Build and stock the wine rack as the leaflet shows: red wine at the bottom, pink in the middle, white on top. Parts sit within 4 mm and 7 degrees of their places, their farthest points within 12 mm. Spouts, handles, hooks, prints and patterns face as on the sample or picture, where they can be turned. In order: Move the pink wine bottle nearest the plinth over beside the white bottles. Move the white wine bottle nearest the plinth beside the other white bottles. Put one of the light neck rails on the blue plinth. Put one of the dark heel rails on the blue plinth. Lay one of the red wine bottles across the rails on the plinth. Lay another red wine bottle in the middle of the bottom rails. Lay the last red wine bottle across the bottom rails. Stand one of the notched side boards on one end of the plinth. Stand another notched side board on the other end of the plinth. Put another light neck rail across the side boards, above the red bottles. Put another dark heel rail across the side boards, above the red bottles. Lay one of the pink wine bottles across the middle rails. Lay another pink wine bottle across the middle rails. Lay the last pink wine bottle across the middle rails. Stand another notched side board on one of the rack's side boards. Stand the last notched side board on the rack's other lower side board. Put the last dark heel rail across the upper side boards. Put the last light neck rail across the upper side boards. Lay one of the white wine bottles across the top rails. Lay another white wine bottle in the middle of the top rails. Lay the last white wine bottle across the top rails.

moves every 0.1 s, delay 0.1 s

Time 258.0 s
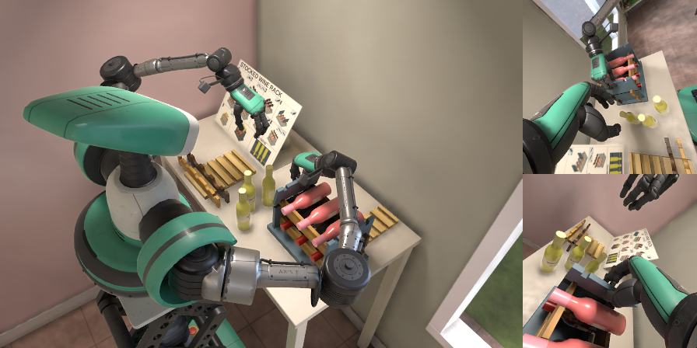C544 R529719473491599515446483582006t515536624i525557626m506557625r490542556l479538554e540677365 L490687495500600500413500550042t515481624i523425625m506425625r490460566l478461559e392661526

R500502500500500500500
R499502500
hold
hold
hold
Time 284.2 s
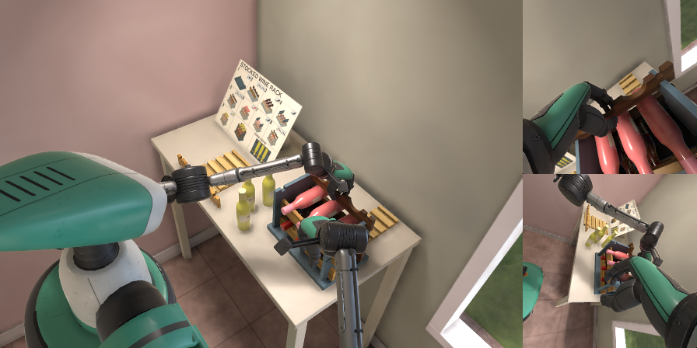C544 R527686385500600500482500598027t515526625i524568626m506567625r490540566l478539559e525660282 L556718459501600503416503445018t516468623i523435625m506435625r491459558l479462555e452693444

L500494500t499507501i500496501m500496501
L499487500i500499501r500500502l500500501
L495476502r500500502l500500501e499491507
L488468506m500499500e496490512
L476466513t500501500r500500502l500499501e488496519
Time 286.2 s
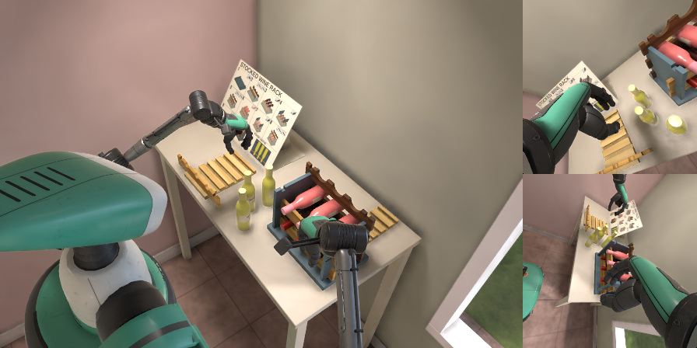C544 R527686385500600500482500598027t515526625i524568626m506567625r490540566l478539559e525660282 L476708499501600501419501442032t515477624i523430626m506430626r490460566l478461559e381703468

L450533525e453507480
L453537524e463514475
L457543522499499501500
L461547519
L467551516
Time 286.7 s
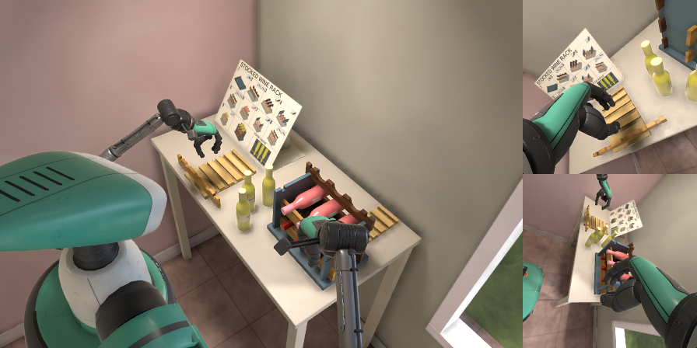C544 R527686385500600500482500598027t515526625i524568626m506567625r490540566l478539559e525660282 L452726511501600500419500441032t515477624i523430626m506430626r490460566l478461559e363710455

L473551513500499501500
L482542509
L489529505
L495514502
hold
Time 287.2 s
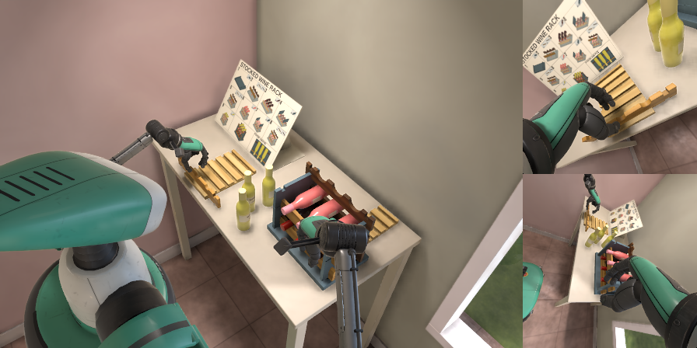C544 R527686385500600500482500598027t515526625i524568626m506567625r490540566l478539559e525660282 L441746516500600500420500440032t515477624i523430626m506430626r490460566l478461559e360715448

L500500500
hold
L501500500t500497500i500504500m500503500
L501503500500499500500t500495500i500506500m500505500
L502508501t500495500i500506500m500505500
L503515501t500495500m500505500
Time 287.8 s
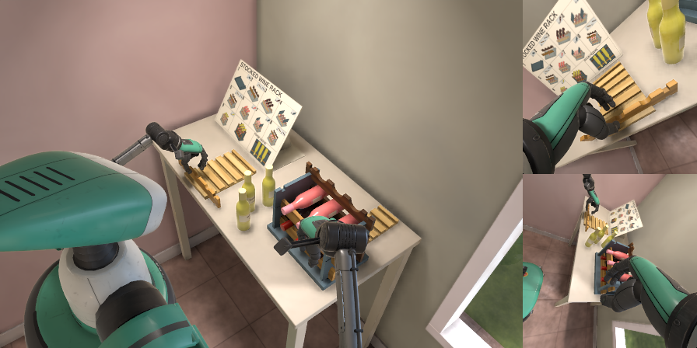C544 R527686385500600500482500598027t515526625i524568626m506567625r490540566l478539559e525660282 L441748516500600500420500439025t515474624i523434626m506433626r490460566l478461559e360715447

L503520501t500496499i500503499m500502499
L502523500500500499500t501487496i499508497m500507497r500500498l501500499
L500521500t500498499i500502499m500502499r499500500l501500500
L500516500t501492498i500504499m500504499r500500499l500500499
L500510500t501490497i500505499m500505499r500500497l500500498
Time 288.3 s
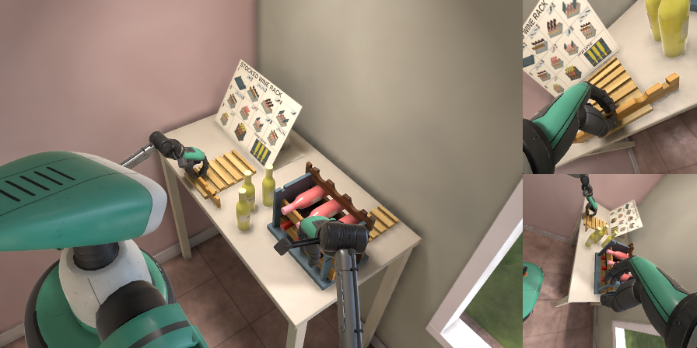C544 R527686385500600500482500598027t515526625i524568626m506567625r490540566l478539559e525660282 L442758516501600500421500439010t515465622i523441624m506439624r490460565l479461559e361718445

Lt501490497
Lt501492498r500500497l501499497
Lt500495499i499503499m500502499r500500497
Lt500498500i499502500m500501500l501499498
Lr500500497l500500498
Lt501489496i499506498m500504498r500499498l500500498
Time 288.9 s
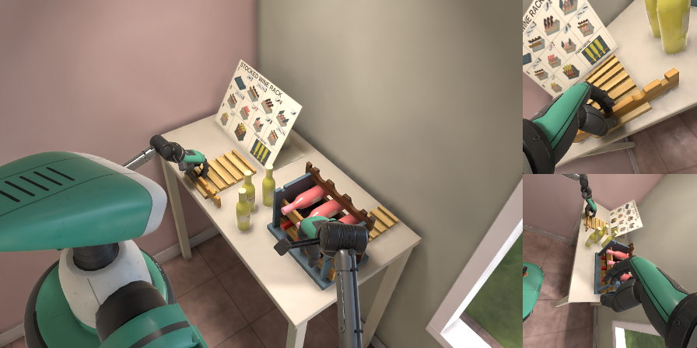C544 R527686385500600500482500598027t515526625i524568626m506567625r490540566l478539559e525660282 L442759516501600500421501439009t515465623i523441625m506441624r490460559l479460554e361718445

Lt502482493i499509497m499508497l500499498
Lt502481492i499510496r500499499
Lt502480492i498511496m499509496r499499499l500499499
Lt502479492i498512496m500510496r499499498l500499499
hold
Lt503479491r500499499l501502501
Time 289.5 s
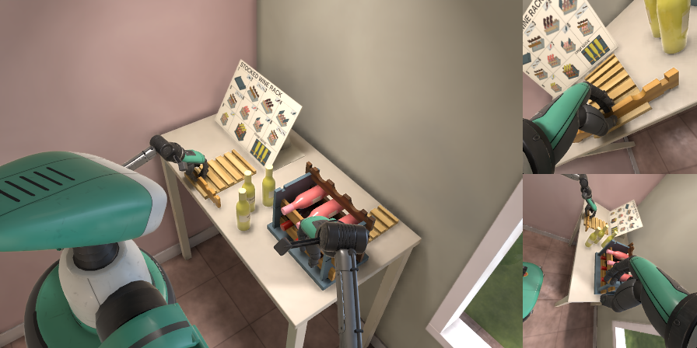C544 R527686385500600500482500598027t515526625i524568626m506567625r490540566l478539559e525660282 L442759516501600500421501439006t515463623i523442625m506442624r490458557l478458552e361718445

Li498512495
L500501500
Ll501502502
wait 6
R508500499500503500500 L500497500
R517500497500507500500 L500490500
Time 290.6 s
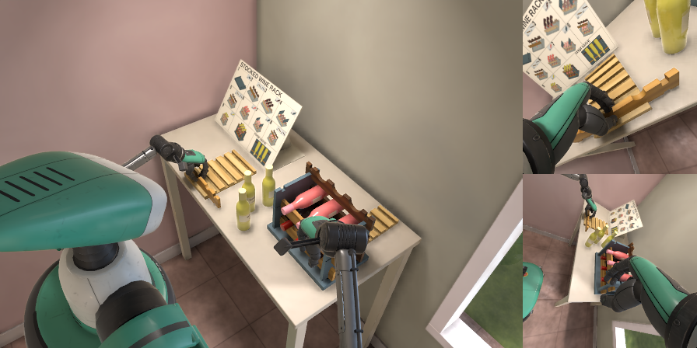C544 R528686385500600500483500599027t515526625i524568626m506567625r490540566l478539559e525660282 L442759516501600500421500439006t515463623i523442625m506442624r490458557l479462554e361718445

R532500495500512500500 L500475500
R543500493500514500500 L501459499
R549500491500516500500 L504446497
R548500491501516500500 L507439494501500499500
R538500494501513499500 L513438489501500498500
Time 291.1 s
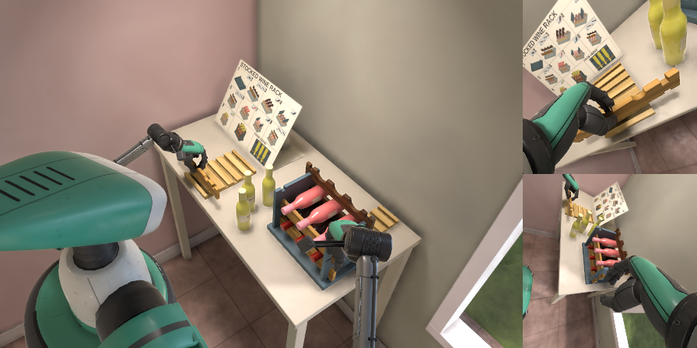C544 R548686381499600500507500600027t515526625i524568626m506567625r490540566l478539559e524661281 L444738515501600501421501439006t515463623i523442625m506442624r490458557l479462554e360713450

R525501496500510499500 L520442482501500498500
R512500498 L527449477501501498500
R504500499500502500500 L532455473502501498500
L537461469
L540466466501500498500
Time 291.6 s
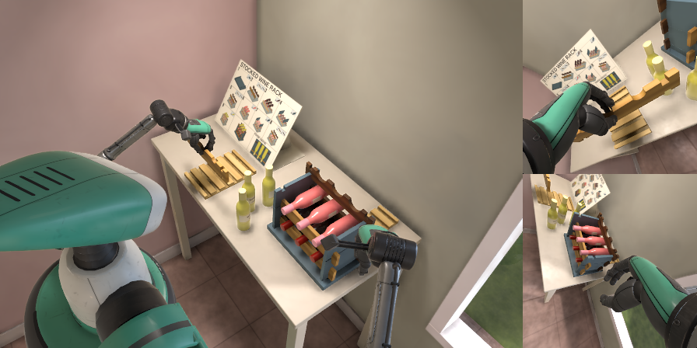C544 R555687380500600500516500599027t515526625i524568626m506567625r490540566l478539559e525661281 L456715505504600503420505440006t515463623i523442625m506442624r490458557l479462554e366705461

L543472464501500498500
L544476463501500497500
L544480463501501497500
L545483462501501498500e551506509
L546486462501501498500
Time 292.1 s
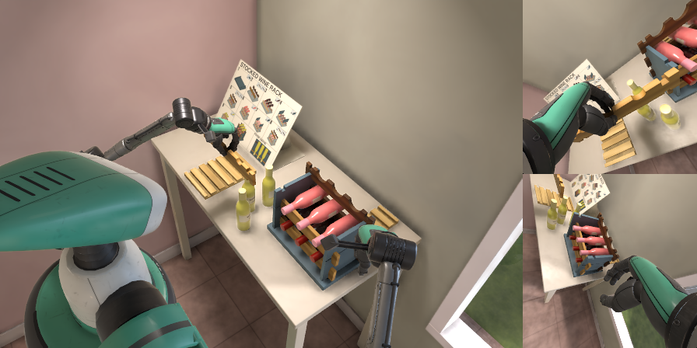C544 R555687380500600500516500599027t515526625i524568626m506567625r490540566l478539559e525661281 L478703486507600505420509440006t515463623i523442625m506442624r490458557l479462554e385701469

L547488461501500498500
L547491460501500497500
L548494459501501497500
L548498459502501498500
L549500459502501498500
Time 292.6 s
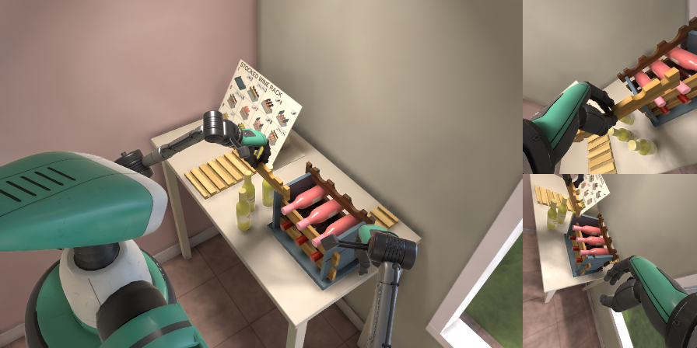C544 R555687380500600500516500599027t515526625i524568626m506567625r490540566l478539559e525661281 L502698467510599507420513441006t515463623i523442625m506442624r490458557l479462554e414703467

L549504459502500497500
L548508459502500497500
L543515462502501497500
L537519468502501496500
L526520478
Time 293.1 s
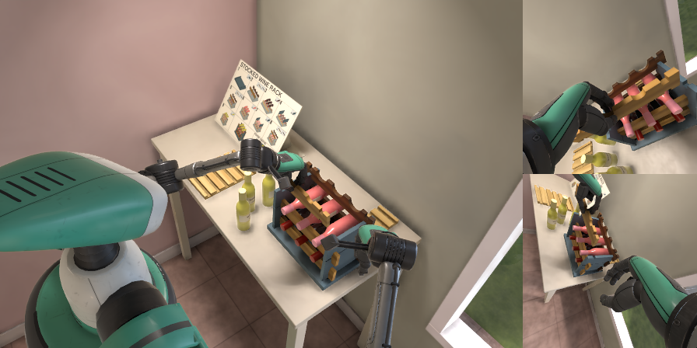C544 R555687380500600500516500599027t515526625i524568626m506567625r490540566l478539559e525661281 L528704445515598511420518443006t515463623i523442625m506442624r490458557l479462554e434704457

L515517488501500497500
L506510496
hold
L499500500
hold
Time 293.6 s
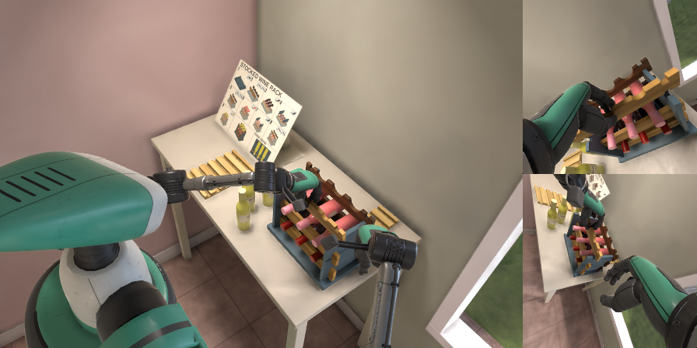C544 R555687380500600500516500599027t515526625i524568626m506567625r490540566l478539559e525661281 L532708442517598512421521443006t515463623i523442625m506442624r490458557l479462554e435706454

hold
hold
L499502501501500498500
L498504501502500495500
L499505500
L499504499
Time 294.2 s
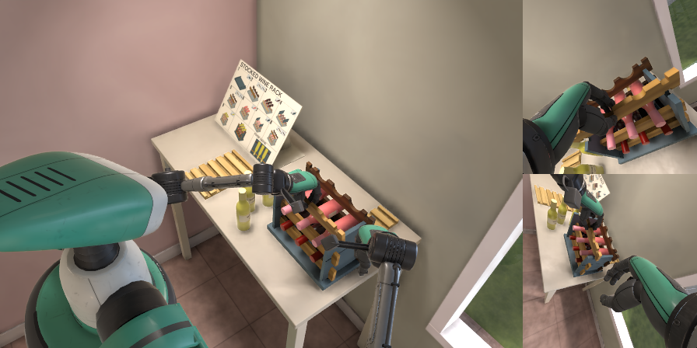C544 R555687380500600500516500599027t515526625i524568626m506567625r490540566l478539559e525661281 L532710442521597514421525444006t515463623i523442625m506442624r490458557l479462554e433707454

L499502500
L499501502
hold
L500501500501500501500
L501501498502500501500
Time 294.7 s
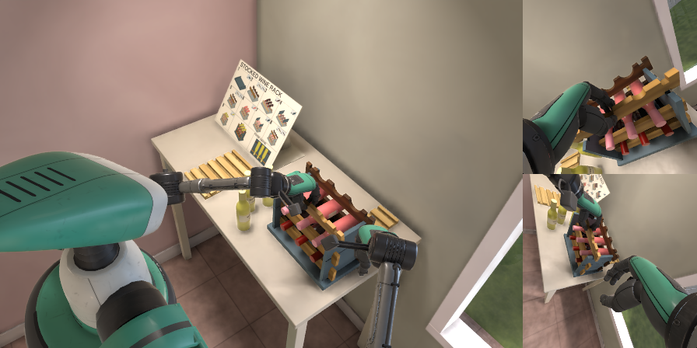C544 R555687380500600500516500599027t515526625i524568626m506567625r490540566l478539559e525661281 L532711442521597514421525444006t515463623i523442625m506442624r490458557l479462554e432708454

L501501497
hold
L500501500
hold
hold
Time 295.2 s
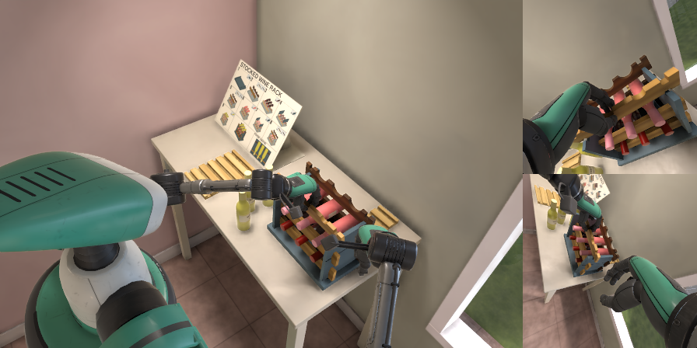C544 R555687380500600500516500599027t515526625i524568626m506567625r490540566l478539559e525661281 L532712442521597515421526444006t515463623i523442625m506442624r490458557l479462554e433708454

hold
L499502500500499500500
L499504499
L498504499500500501500
L498501498500500502500
L498500499499500502500
